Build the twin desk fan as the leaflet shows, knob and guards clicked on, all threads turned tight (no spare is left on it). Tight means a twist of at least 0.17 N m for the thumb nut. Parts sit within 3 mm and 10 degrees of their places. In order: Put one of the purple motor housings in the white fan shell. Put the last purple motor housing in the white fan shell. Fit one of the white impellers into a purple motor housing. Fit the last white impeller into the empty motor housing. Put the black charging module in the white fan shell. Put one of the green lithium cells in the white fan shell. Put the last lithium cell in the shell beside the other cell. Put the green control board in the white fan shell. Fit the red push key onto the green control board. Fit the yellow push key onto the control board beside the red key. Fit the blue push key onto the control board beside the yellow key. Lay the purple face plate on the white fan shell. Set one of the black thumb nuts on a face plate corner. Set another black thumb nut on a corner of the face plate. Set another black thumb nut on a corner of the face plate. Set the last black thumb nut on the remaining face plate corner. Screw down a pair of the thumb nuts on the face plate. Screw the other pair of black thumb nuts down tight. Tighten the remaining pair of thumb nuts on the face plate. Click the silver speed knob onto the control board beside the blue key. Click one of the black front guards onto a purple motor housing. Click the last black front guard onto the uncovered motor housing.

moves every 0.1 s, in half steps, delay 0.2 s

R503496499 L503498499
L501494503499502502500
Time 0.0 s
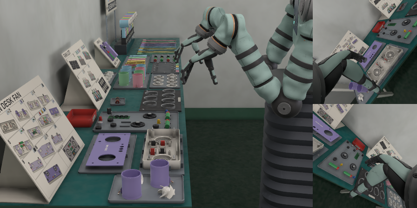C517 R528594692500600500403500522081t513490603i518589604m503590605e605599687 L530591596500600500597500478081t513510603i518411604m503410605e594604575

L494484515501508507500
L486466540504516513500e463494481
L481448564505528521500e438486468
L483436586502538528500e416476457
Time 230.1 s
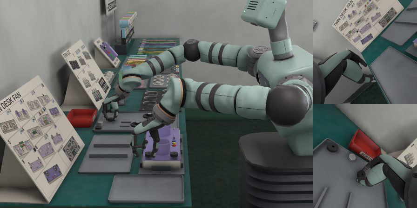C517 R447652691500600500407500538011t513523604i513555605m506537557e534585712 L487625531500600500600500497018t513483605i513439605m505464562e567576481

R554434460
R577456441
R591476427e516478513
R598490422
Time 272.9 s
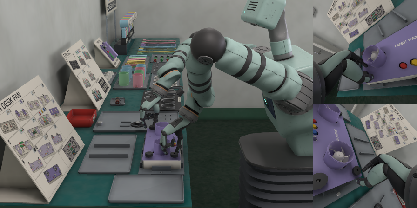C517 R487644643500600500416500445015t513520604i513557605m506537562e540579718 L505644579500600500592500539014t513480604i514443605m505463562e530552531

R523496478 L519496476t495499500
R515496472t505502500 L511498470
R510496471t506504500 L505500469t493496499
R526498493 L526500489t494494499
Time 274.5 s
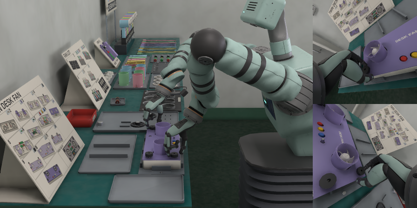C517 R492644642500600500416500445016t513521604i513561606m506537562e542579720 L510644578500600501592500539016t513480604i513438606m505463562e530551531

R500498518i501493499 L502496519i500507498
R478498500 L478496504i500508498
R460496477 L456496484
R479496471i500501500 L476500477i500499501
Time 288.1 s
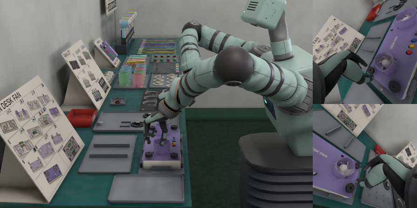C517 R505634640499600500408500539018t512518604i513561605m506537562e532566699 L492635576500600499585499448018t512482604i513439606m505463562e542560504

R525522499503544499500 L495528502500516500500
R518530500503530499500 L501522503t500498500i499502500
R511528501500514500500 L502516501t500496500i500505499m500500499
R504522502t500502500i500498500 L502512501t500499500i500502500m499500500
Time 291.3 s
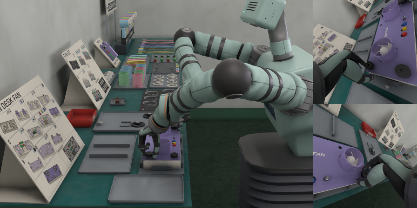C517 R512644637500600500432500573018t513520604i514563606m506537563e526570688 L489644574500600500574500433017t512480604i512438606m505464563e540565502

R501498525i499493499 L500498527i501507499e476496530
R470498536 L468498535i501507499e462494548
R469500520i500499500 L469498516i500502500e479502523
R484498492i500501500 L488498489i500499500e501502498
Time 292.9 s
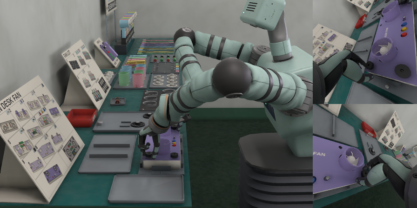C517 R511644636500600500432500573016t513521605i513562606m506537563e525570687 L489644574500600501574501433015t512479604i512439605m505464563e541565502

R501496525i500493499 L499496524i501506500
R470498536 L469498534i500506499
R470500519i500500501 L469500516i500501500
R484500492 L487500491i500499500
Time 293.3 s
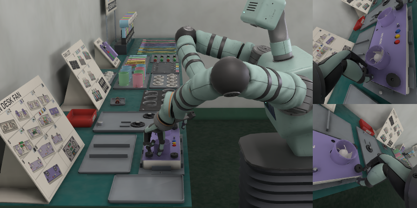C517 R515644641499600500432499573015t513520605i513558605m506537563e527570691 L492643579500600500574501433015t512480604i513442605m505464563e539565504

R489496477i500502500 L492496476i500498500
R486496475 L485498472t497498500
R478498482t505502500 L477498479t495497500e496496507
R477498488t506503500 L478498486t495495499
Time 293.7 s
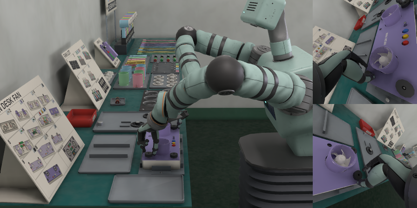C517 R510644642500600500432500573016t509519604i513558606m506537563e527570691 L488644579500600500574500433017t517482605i513442605m505464563e537565506

R503498477t506505499 L507498477t495494499
R533500465 L539500468t499497499
R534496482t499501500 L536494487t501500500
R520494510 L518494514
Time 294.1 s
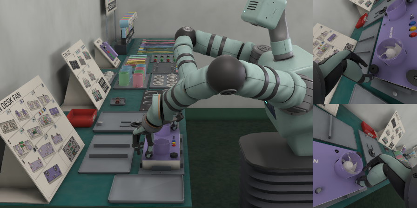C517 R508644636500600500432500573015t515520604i513559605m506537563e525570684 L486644573500600500574500433014t511479604i513441605m505464563e541564502

R514496525i500498500 L513496527
R521498529i499496500 L519496530
R529496522e502508519 L528496524i501503500
R528496515500502500500i499493499e501508512 L528496516i501505500
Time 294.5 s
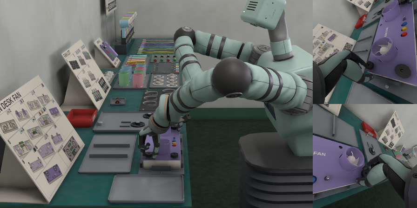C517 R512644637500600500432500573017t513520604i514563606m506537563e526569687 L489644574500600500574500433016t512479604i512438605m505464563e540564503

R501498525i500492499e507504526 L499498524
R470498536i500496499 L469498534i501506499
R469500520i500501500 L469500516i500501500
R484498492 L487498491i500499500
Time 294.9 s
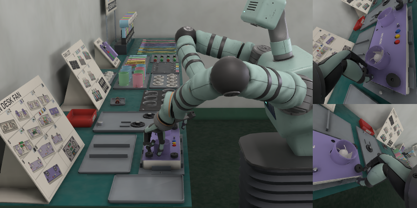C517 R515644641499600500432500573014t513520605i512557605m506537563e527570691 L492643579500600500574501433014t512479604i513441606m505464563e539565504

R490496475 L492496476t499499500
R486496475 L485498472t496498500
R475498483t505501500 L477498479e498498504
R475498487t506503500 L478498486t494496499e495494509
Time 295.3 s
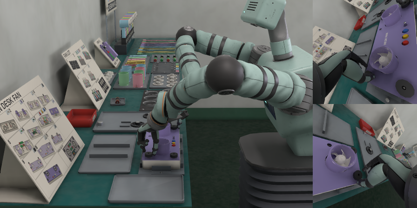C517 R510644641500600500432500574017t509518605i513558605m506537563e526570690 L487644578500600500574500433017t517483605i513442605m505464563e537565506

R503498477 L506498479t495494499
R533498465t502504499 L539498468t499497499
R536496482t499501500 L537496485t501500500
R521494511 L519496512t502501500
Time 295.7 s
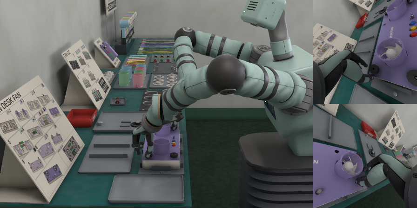C517 R507644637500600500432500574016t514519605i513558605m506537563e525570687 L485644574500600500574500433015t511480604i513442605m505464563e539564505

R516498526 L513498527
R521498529 L520496531
R530496520i499495499 L528496524
R528496515i499494499 L528496516i501505499
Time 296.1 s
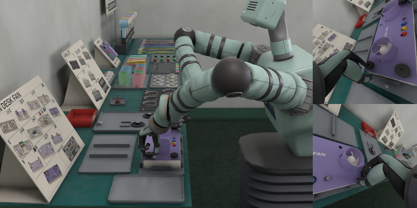C517 R512644637500600500432500573017t513520605i513563606m506537563e526570687 L489644574500600501574500433016t512480604i512438606m505464563e540564503

R499496524i500493499 L499496524i501506499
R470498536 L467498533i500506499
R470500519i501500500 L469500518i500501500
R484500492e494514495 L487500491
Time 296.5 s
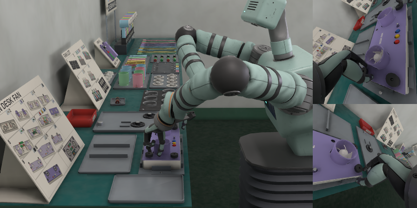C517 R515644641499600500432500573015t513520605i512558605m506537563e527569690 L492644579500600500574501433015t512480604i513441605m505464563e539564505

R489498477e490510484 L492498476i500498500
R485496477i499501500e492508480 L487498473
R478496482t505501500e495504488 L477496479t495497500
R477498488t506503499 L478498486t494495500
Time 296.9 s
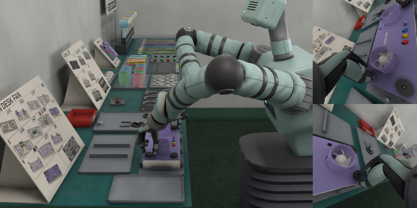C517 R510644642500600500432500574016t509519605i513558605m506537563e527570691 L488644579500600500574500433017t517482605i513442605m505464563e537565506

R503498477t505505499 L506498479
R532498465 L537498467
R534496482t499501500 L535496484t501500500
R521496511 L520496513t502501500
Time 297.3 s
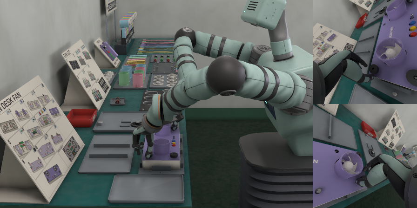C517 R508644636500600500432500574015t514520604i512558605m506537563e525571685 L486644573500600500574500433014t511479605i513441605m505464563e541565502

R515498528 L513496527e483498520
R521498529i499497500 L517496529i500502501e487496516
R520498519 L519496521
Ri500493499 Li501505500
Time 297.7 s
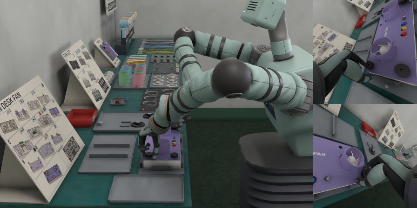C517 R511644636500600500432500573017t513520604i513562606m506537563e525570687 L489644573500600501574501433015t512479605i512439605m505464563e540564503

Ri500493499 Li501506499
Li501507499
R503496499i501492499 Li501507499
Li501508499
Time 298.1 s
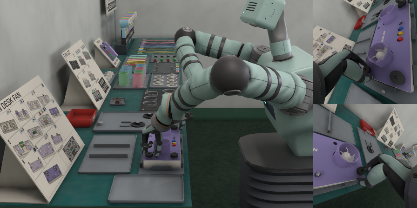C517 R514644639500600500432500573016t513520604i512562606m506537563e526570688 L491644576500600500574500433016t513479605i512438606m505464563e540564503

R507496499i501492498 L506496501
R515496501i501492498 L516496504i501508498
R520496506i501492498 L520498508i502508498
R497496523i501492498 L495498522
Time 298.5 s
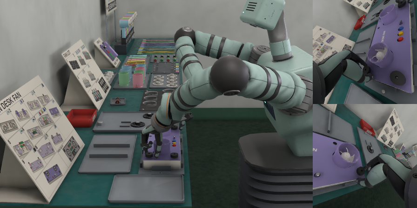C517 R514644639500600500432500574016t513520604i512560606m506537563e526570688 L491644576500600500574500433015t513479605i512439606m505464563e540564503

R472498537 L469498534i501506499
R472500519i500500501 L471498517i499499500
R486498493i500505501 L488498489i499496501
R489496477i499505501 L492498476i499495501
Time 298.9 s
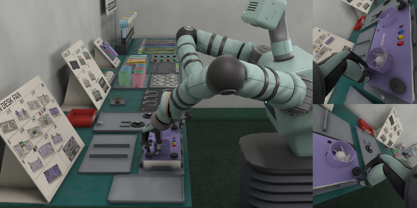C517 R513644643500600500432500573012t513520604i513553604m506537563e527570693 L490644580500600500574500433012t513479605i514447604m505464563e537564507

R483496476 L486498475
R475498483t505501501 L477498479t494498499
R477498488t507504500 L477500484
R504500475 L506500476t494493498
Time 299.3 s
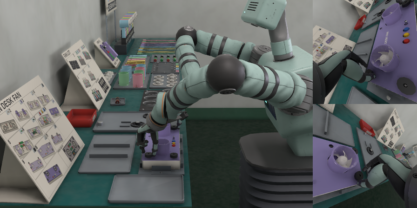C517 R509644640500600500432500573019t508516604i513558605m506537563e526570689 L486644577500600501574500433019t517484605i513442605m505464563e537564506

R532498465t504507499 L536498469t496494499
R533494483t500502500 L536494487t500499500
R521494511t498500500 L520494513t502501501e492496512
R516498526t498499500 L513496527
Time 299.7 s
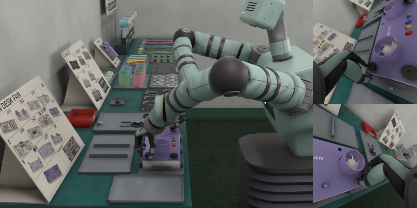C517 R510644634500600500432500573014t515521604i512559605m506537563e525570684 L488644572500600501574500433013t510478604i513442605m505464563e541565501

R521498529 L519496530
R530498520i499495500e502508514 L529496522i501503500
R527496514i500493499 L528496516
R499496524 L499498524i501506499
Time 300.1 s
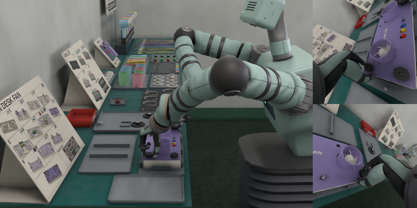C517 R513644638500600500432500573017t513520604i513563606m506537563e526569687 L490644575500600500574500433017t512480605i512438606m505464563e540564503

R470498536 L467500533i501506499
R469500520i500501500 L469500518i500501500
R484500492 L487498491
R490496475 L492496476
